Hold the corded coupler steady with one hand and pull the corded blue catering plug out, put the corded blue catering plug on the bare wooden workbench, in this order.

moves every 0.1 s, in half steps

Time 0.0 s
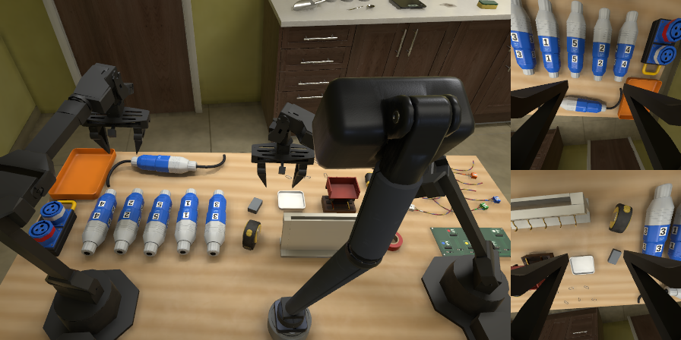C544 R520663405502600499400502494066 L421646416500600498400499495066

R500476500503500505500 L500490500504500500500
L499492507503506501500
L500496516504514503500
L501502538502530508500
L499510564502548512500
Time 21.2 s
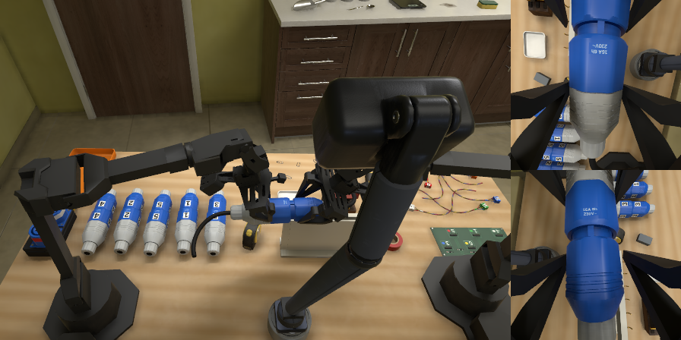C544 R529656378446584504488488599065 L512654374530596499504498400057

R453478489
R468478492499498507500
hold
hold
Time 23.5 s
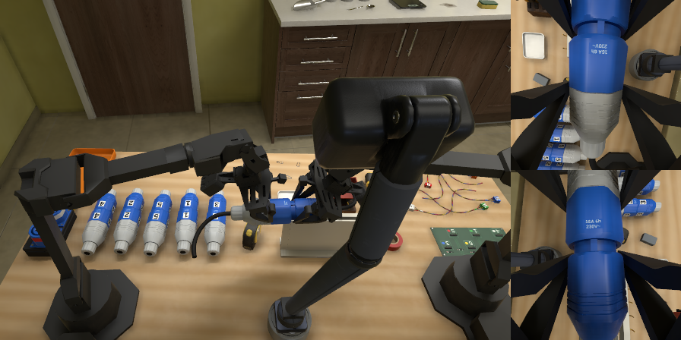C544 R527657376449586502487490599052 L512653374530595499504497400057

R494466497499500507500 L513484502503502489508
L540490503502504474500
L563494502501508461500
L558496502500506463500
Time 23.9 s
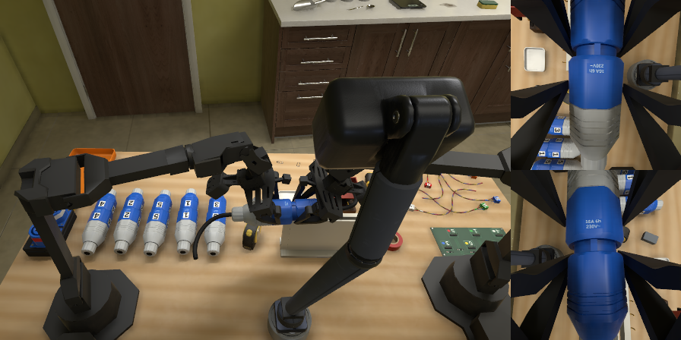C544 R527657376451587502487491599052 L518653373541591498500498400065

L537494505
hold
hold
hold
hold
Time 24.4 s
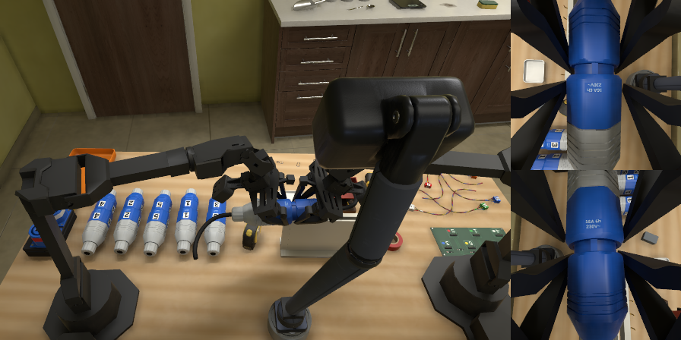C544 R527657376451587502487491599052 L521654373547588498500497400065

L501500506499494485500
L499506507497488474500
L498500508499488473500
hold
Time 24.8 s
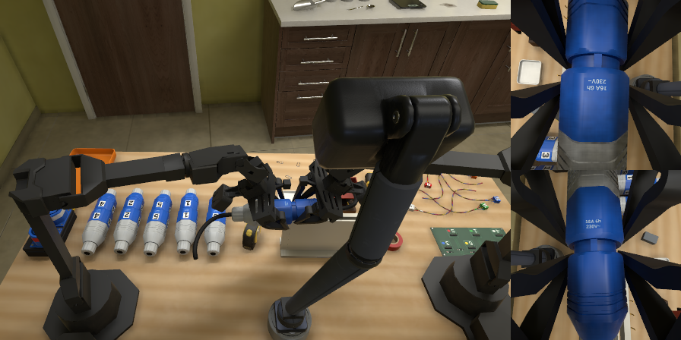C544 R527657376451587502487491599052 L522658374554584498504495400065

hold
hold
hold
L497472504502500492460
L497472504502500492460
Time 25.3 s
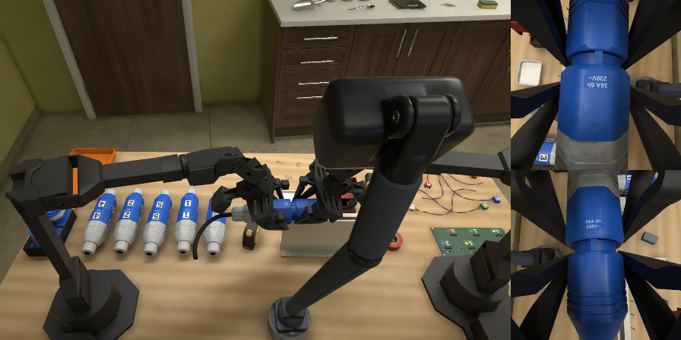C544 R527657376450587502487491599052 L522658374555584498505495400062

L497472504502498492460
L496472502503498494460
L497472504503500494490
R489466501500500509500 L496472502503500494490
L496472502503500494490
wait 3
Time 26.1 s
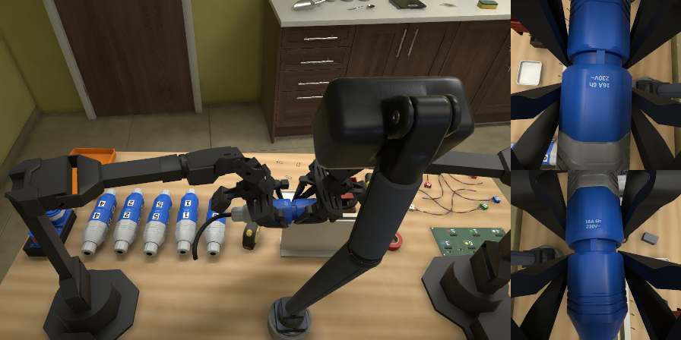C544 R527657376451587501486491599052 L521658374555583498505495400054

hold
R504472516507504508500 L481476515503498505500
R521476530513508507500 L462480526503496514500
R561478540514510504500 L425486530502494517500
R600484545511510499500 L396494530501492515500
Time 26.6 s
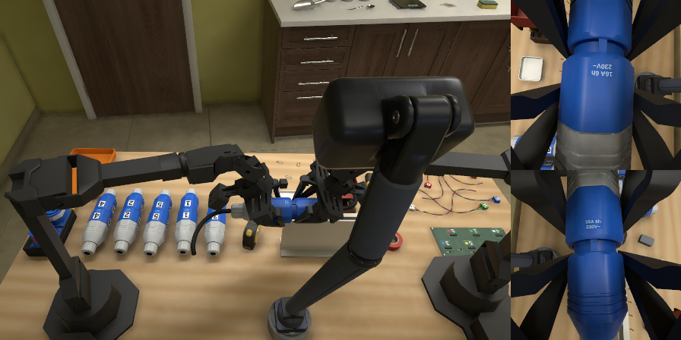C544 R528656376448585505488487598052 L519658374551586498504495400053

R603486546509510495500 L394494531502492512490
R580486545 L412492535503492510460
R496482500500500504500 L514480501502500495490
L553470485503504485490
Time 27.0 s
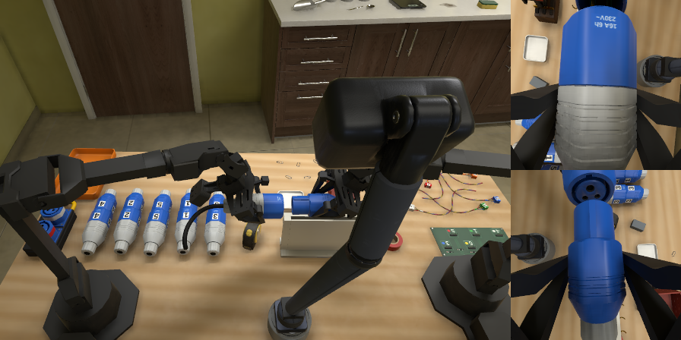C544 R537657380451587508490486598052 L510659377547588500507496400053

R449472462499490514500 L564468467502508483490
hold
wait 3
R494474501502500508500 L510472501
R503476505 L499472503
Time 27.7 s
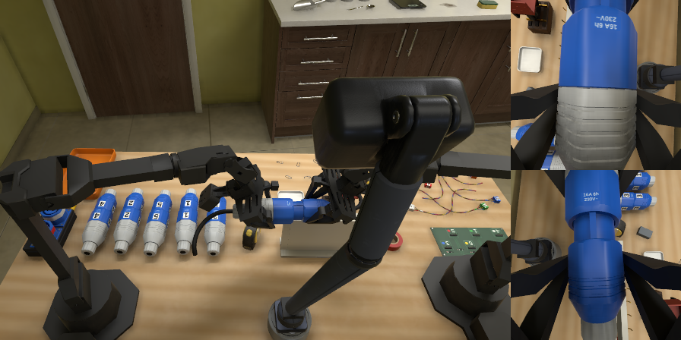C544 R534657377449586505487486598052 L514659374548588498504496400052

R515476503 L488472500
R525474500500500509500 L477470496
R527472499 L475470496
hold
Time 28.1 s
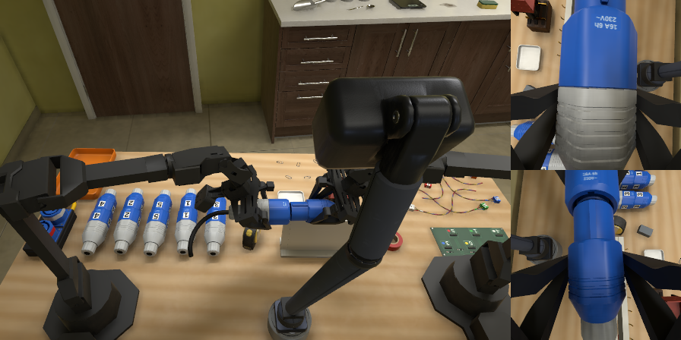C544 R536657376449586505487487598052 L512659373549587498504495400052

R508474502502500508500
R504476503
R505476502 L496472505502502492500
R516474500 L488468511502510492500
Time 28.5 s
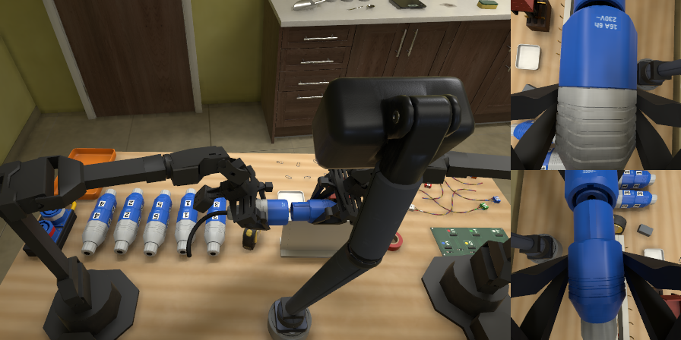C544 R537657376449586505487486598052 L511659373549587497503495400052

R531472494498502505500 L476464522502520492500
R560478481495504503500 L455462543503540494500
R586488466491506500500 L438460561503558494500
R603506450487508498500 L426464577503572494500
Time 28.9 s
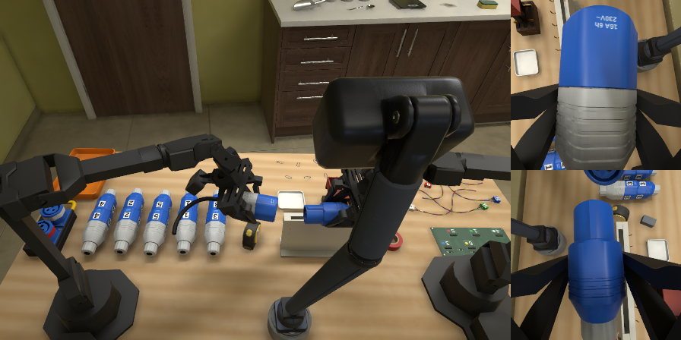C544 R547657373450587503489490599052 L504658378547587486477496403052

R604522441486508496500 L424472585503580494500
R582544441486506496500 L425490587503586496500
R555562454 L425498589503588496500
R529572473494502501500 L428502590503590496500
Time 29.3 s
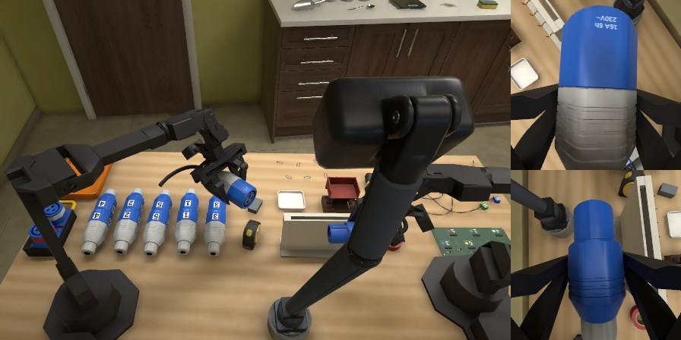C544 R559664366454589499492496600052 L493658390537588469439498421052

R510556485 L432502588505584497500
R502528492 L451496565505560497500
R497508495 L474490539504534498500
hold
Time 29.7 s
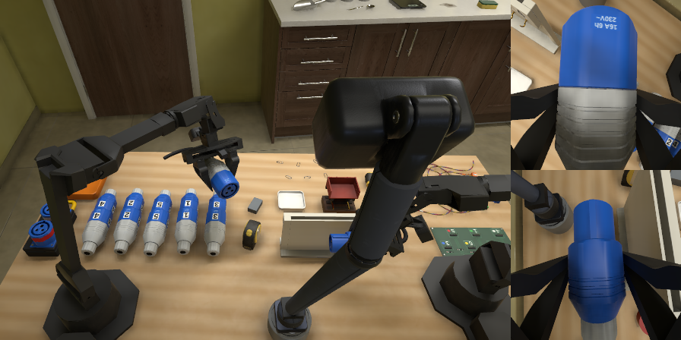C544 R561672364454589499493498600052 L483661401522588457414497450052

hold
hold
R498504492501490502500 L498486513504508495500
R502518487501480502500 L489488522506516494500
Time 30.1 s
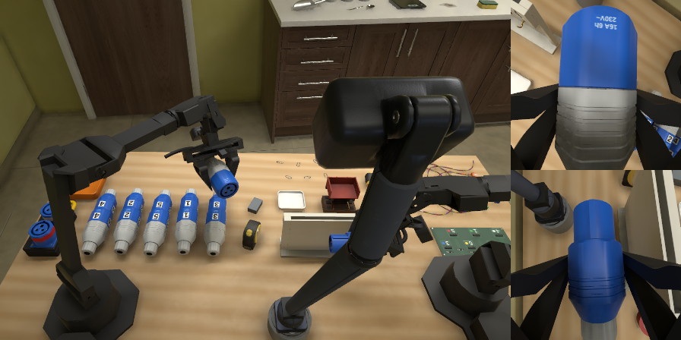C544 R561672364454589498490497599052 L483661401521587456412497452052

R505540484501470502500 L472496540506534494500
R507562485499468503500 L452500563507552496500
R504584491499476503500 L437506580507568496500
R502598495499486503500 L428510590508580498500
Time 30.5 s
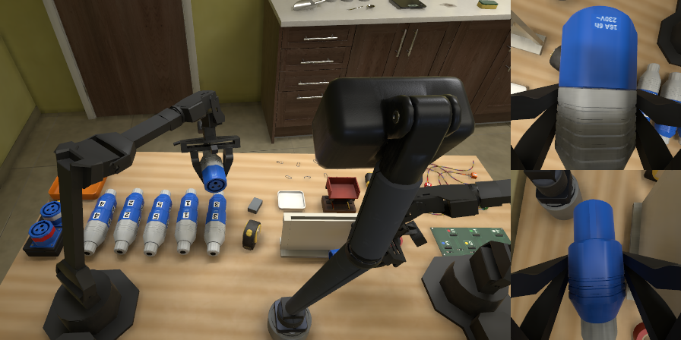C544 R562681361455589491474497596052 L478663408511588454403499476052

R497598499 L424510594508586498500
R495592503 L422510600508588498500
R494578506 L423508601508590498500
R493564508 L423506601509588500500
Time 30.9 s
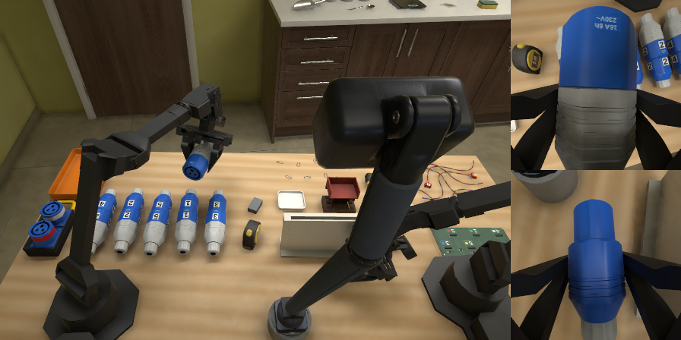C544 R562698361455589489470497595052 L465668424487589456405502532052

R493552508 L423506601511590499500
R493544508 L424506603511590499500
R494532506 L423506606511590499500
R496520505 L422508607511588499500
